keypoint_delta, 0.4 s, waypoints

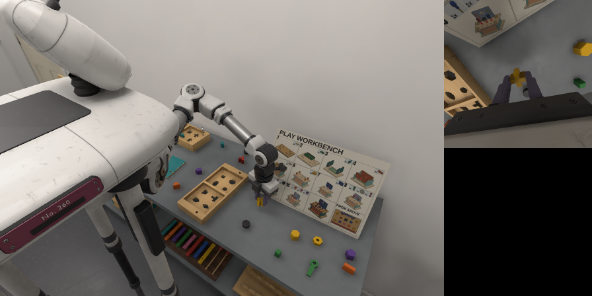R 135 749 644, 0 100 0, 64 0 -77, 31. Base. Camera 1651, -2 61 80, 100 3 0

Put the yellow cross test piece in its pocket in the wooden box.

R461433570497500486500501513 B500500500
